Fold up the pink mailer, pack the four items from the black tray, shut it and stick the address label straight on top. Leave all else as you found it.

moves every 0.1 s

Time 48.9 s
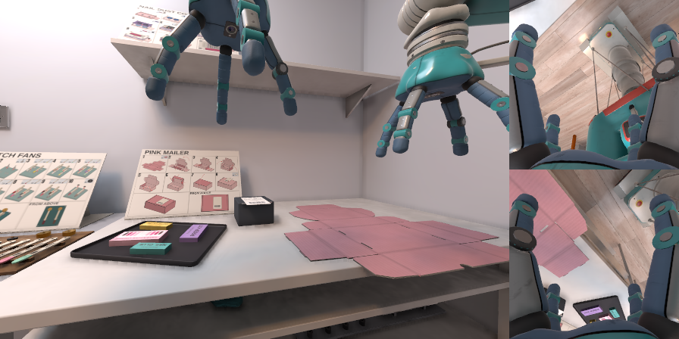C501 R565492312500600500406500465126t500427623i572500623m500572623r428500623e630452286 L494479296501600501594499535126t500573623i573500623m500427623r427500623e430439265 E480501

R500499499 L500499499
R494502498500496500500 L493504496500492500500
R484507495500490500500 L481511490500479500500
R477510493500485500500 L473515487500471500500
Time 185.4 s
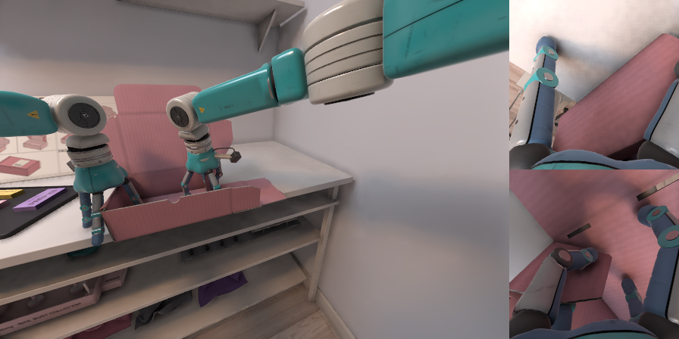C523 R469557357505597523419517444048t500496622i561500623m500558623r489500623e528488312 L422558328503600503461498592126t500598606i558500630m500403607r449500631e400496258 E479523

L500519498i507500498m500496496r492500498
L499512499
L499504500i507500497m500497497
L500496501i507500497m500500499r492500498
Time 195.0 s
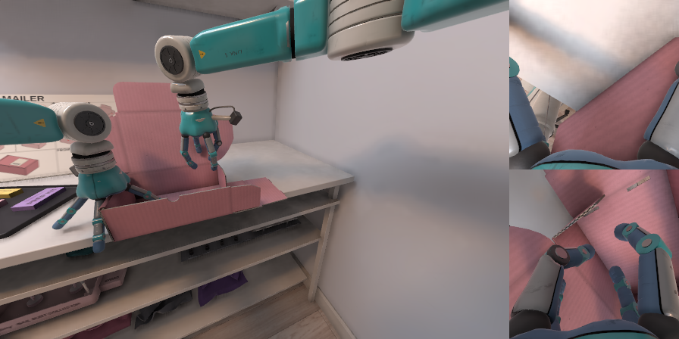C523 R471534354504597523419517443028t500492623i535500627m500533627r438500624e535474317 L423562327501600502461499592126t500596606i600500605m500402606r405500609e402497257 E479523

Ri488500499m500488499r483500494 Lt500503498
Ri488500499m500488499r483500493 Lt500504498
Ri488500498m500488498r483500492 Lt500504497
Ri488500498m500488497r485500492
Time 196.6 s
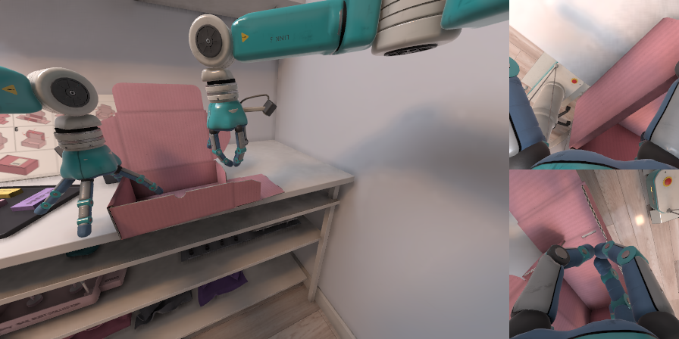C523 R489532342509599508429512431004t500492623i509500624m500509623r402500606e554472323 L424550324501600502461499592126t500598605i600500605m500402606r405500609e397491256 E479523

hold
R512496492498497499500 L502494495499500500500
R523495485495495497500 L503490491
R532493480493493496500 L503483489499500501500
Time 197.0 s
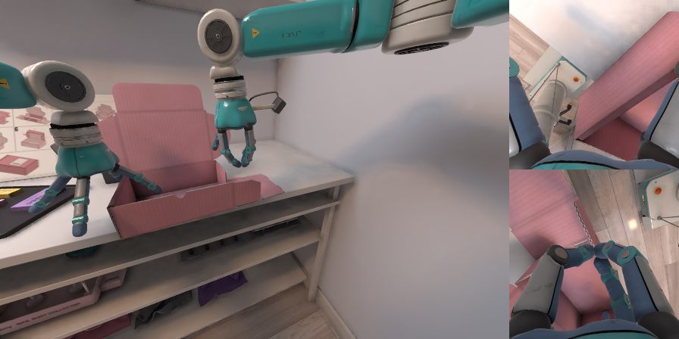C523 R495531338511599504433511427004t500492623i509500624m500509623r402500606e558471324 L425547322500600500461500592126t500598605i600500605m500402606r405500609e395491255 E479523

R535493477491492496500 L503478488
R536492476491492496500 L503475489
R537493476491492496500 L503475490
R537493476491492496500 L503475496
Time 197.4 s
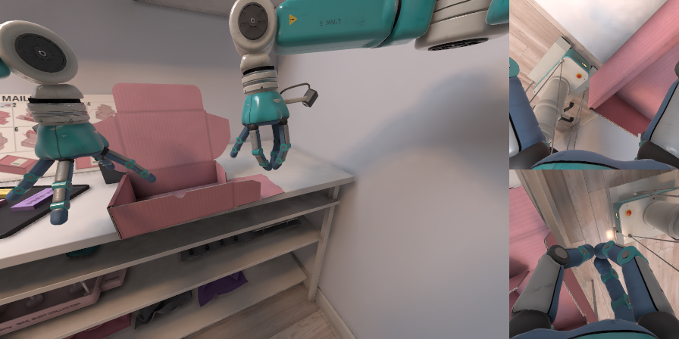C523 R511528328517598493443504418004t500492623i509500624m500509623r402500606e571470324 L426537317500600500461500592126t500598605i600500605m500402606r405500609e392486254 E479523

R534493478491493496500 L503477502
R522495486494496497500 L503484503
L501494501
hold
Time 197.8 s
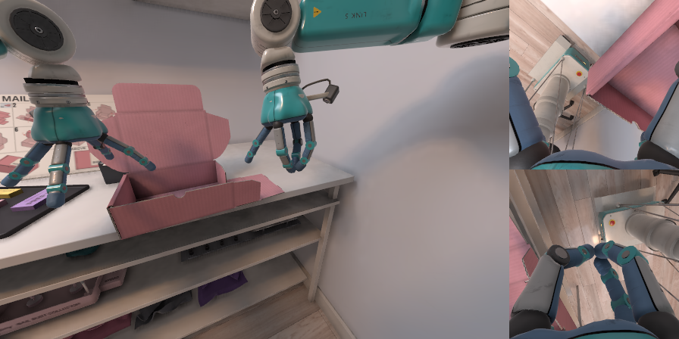C523 R519527323521597487447500415004t500492623i509500624m500509623r402500606e579469324 L427533319500600500461500592126t500598605i600500605m500402606r405500609e392483255 E479523

R499498499500500500500
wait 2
R500499500 L500498498
L501498498
L501498498
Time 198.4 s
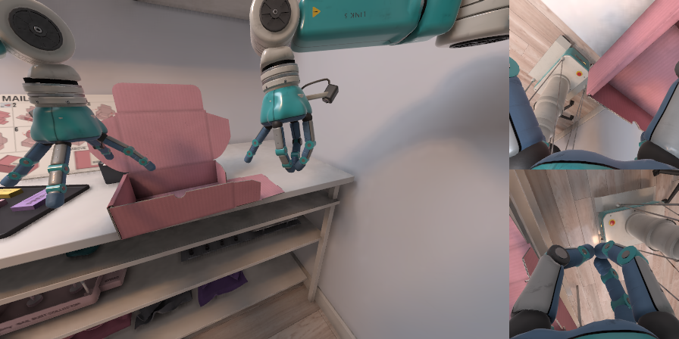C523 R519527323521597487447500415004t500492623i509500624m500509623r402500606e579469324 L427533318500600500461500592126t500598605i600500605m500402606r405500609e392483255 E479523

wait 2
Lr497500498
Lt500497503i497500503m500503503r500500501
Lt500489510i488500510m500511509r509500508
Lt500481515i479500515m500520514r519500514
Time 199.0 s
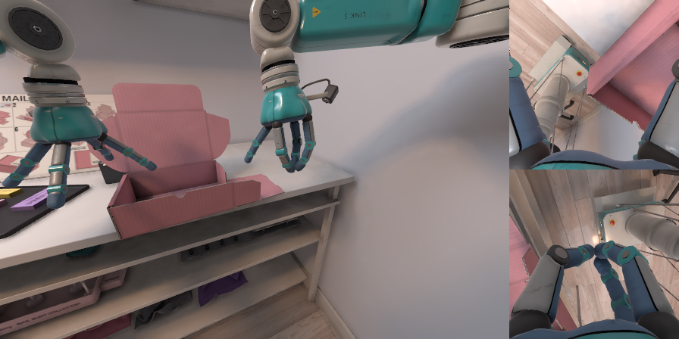C523 R519527323521597487447500415004t500492623i509500624m500509623r402500606e579469324 L427532318500600500461500592126t500594609i596500609m500405610r405500610e392483255 E479523

Lt500479513i478500513m500522513r522500513
Lt500485508i485500507
Lm500508504
hold
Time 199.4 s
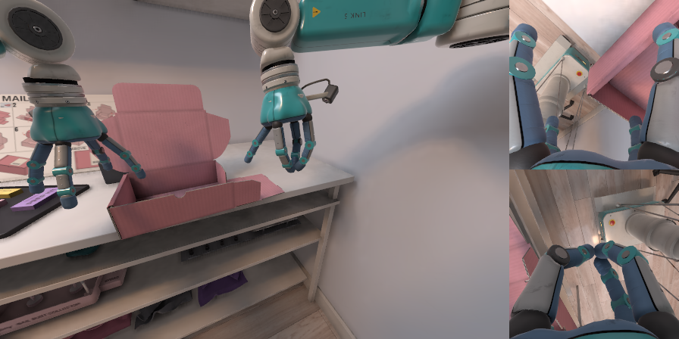C523 R519527323521597487447500415004t500492623i509500624m500509623r402500606e579469324 L427532318500600500461500592126t500574622i573500623m500426622r426500622e392483255 E479523

Lr501500501
B500500499
B500500489
B500500472
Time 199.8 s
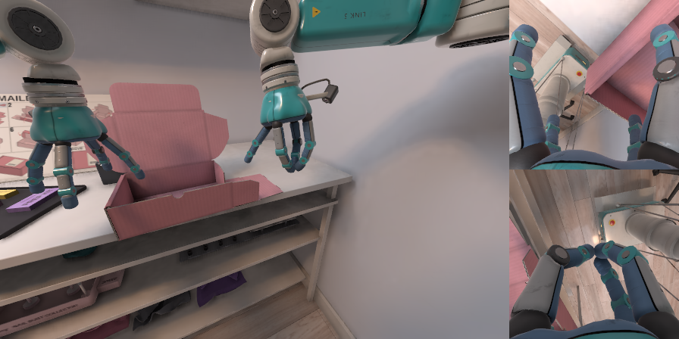C523 R519527323521597487447500415004t500492623i509500624m500509623r402500606e578469324 L427533318500600500461500592126t500573623i572500623m500427623r427500623e392483253 E479523

R502499499 B500499457
L502498500 B500498454
R501499499 B500496461
B500495476
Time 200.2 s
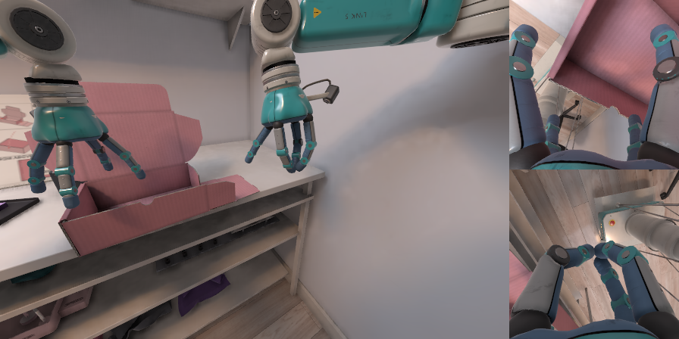C523 R519527323521597487447500415004t500492623i509500624m500509623r402500606e578469324 L427532318500600500461500592126t500573623i572500623m500427623r427500623e392483254 E479523

hold
R499498498 L500498497
hold
hold
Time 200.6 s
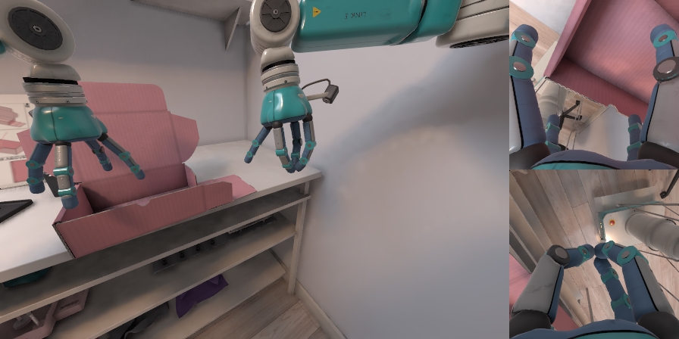C523 R519527323521597487447500415004t500492623i509500624m500509623r402500606e579469324 L427532318500600500461500592126t500573623i572500623m500427623r427500623e392483255 E479523

hold
hold
B500500500
E510503
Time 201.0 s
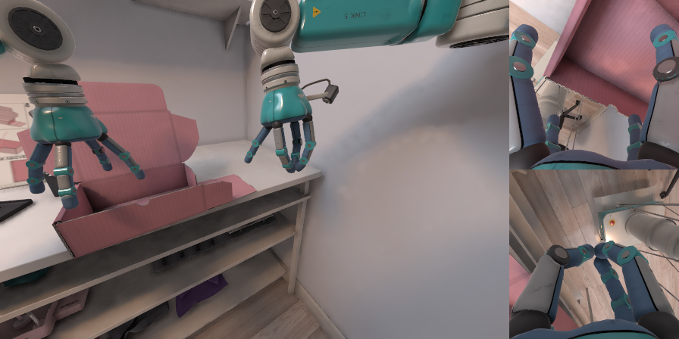C523 R519527323521597487447500415004t500492623i509500624m500509623r402500606e579469324 L427532318500600500461500592126t500573623i572500623m500427623r427500623e392483255 E479523

E535510
E568519
E595527
E605530
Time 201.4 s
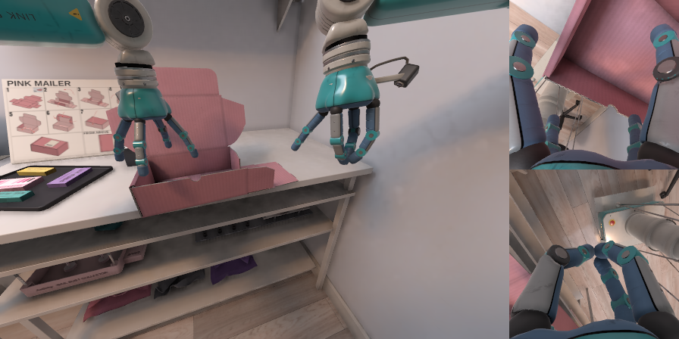C527 R540525317517597483429500429004t500492623i509500624m500509623r402500606e599468304 L449531333500600500482500598126t500573623i572500623m500427623r427500623e401482279 E492527

E595527
E567518
hold
hold
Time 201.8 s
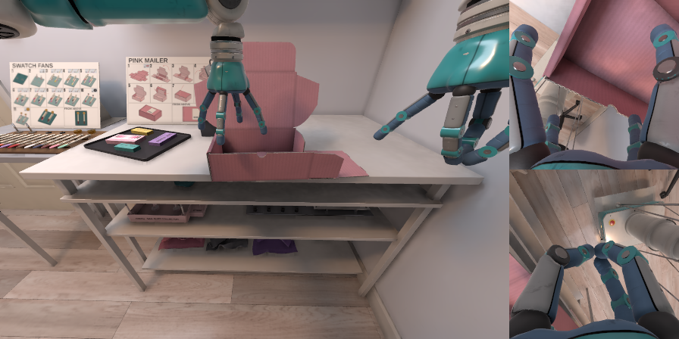C532 R568523299510597478410500457004t500492623i509500624m500509623r402500606e619466267 L488529345500600500517500599126t500573623i572500623m500427623r427500623e425480310 E511532

hold
hold
hold
hold
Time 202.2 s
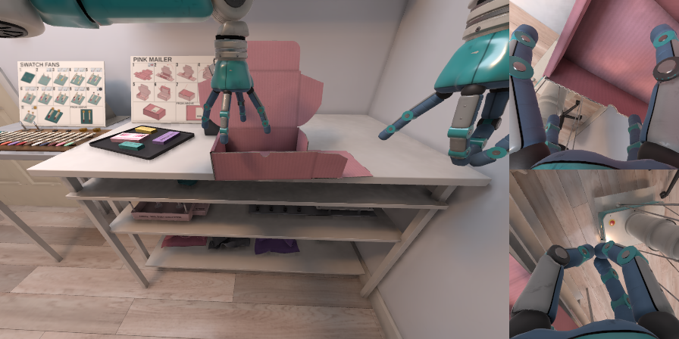C532 R568523299510597478409500458004t500492623i509500624m500509623r402500606e619466266 L489529345500600500518500598126t500573623i572500623m500427623r427500623e425479311 E512532

L503502505500486500500t500498500i497500500m500502500r502500500
L506505510500472500500t500489500i489500500m500510500r510500500
L507506512501467500500t500488500i487500500m500512500r512500500
L507505512501467500500t500489500i488500500m500511500r510500500
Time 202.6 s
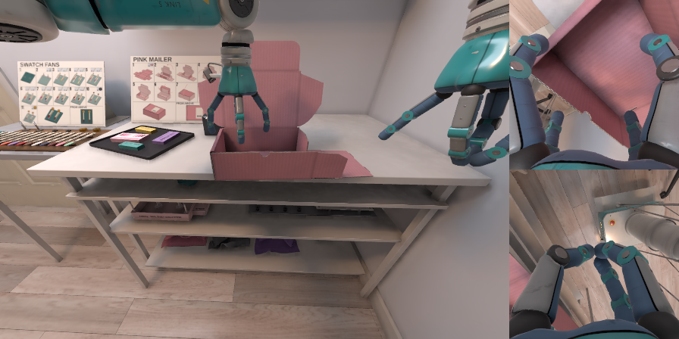C532 R568523299510597478409500458004t500492623i509500624m500509623r402500606e619466266 L491531350500600500479500598111t500562623i561500623m500438624r438500624e429481311 E512532

L507505512501466500500t500493500i495500500m500511499r510500499
L507506512501466500500t500495500i495500500m500504500r503500500
L507506512500467500500t500495500i495500500m500504500r504500500
L507508511500469500500t500501500i494500500m500506500r505500500
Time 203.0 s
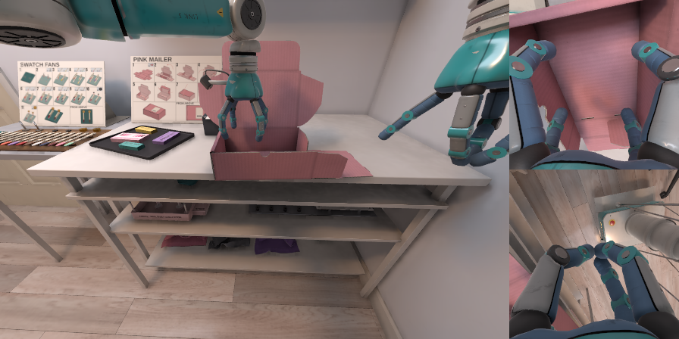C532 R568523299510597478409500458004t500492623i509500624m500509623r402500606e619466266 L494535355500600500435500576096t500554623i554500623m500445623r444500623e436482311 E512532

L504519506501480500500t500492501i479500499m500523499r523500499
L501532501t500498500i499500500m500501500r502500500
L500538499t500490499i489500499m500510499r511500499
L500536499t500502499i509500500m500490500r491500500
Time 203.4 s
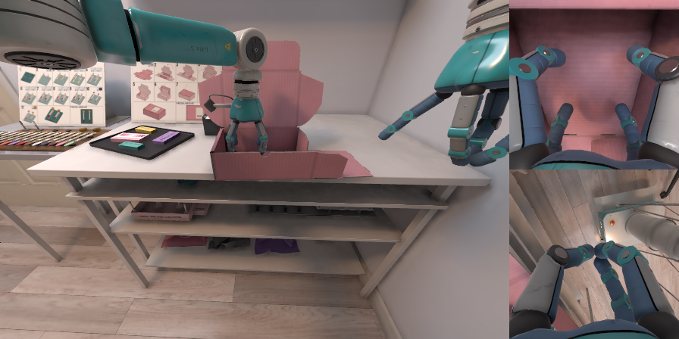C532 R568523299510597478409500458004t500492623i509500624m500509623r402500606e619466266 L495548356500600500426500568078t500548623i543500623m500456623r456500623e440487309 E512532

L500529499
L499520499
L500509499
hold
